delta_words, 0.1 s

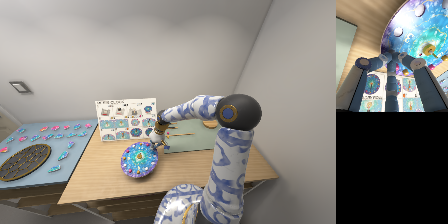R -89 608 397, -29 96 -3, -95 -29 -12, 0, tips 0 -8 147, 6 4 147, -7 4 147. Base. Camera 704, 0 64 77, 100 0 0

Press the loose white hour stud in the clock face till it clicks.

R left 1 down 5 near 1t500504498i495497497m506497497 B500500500
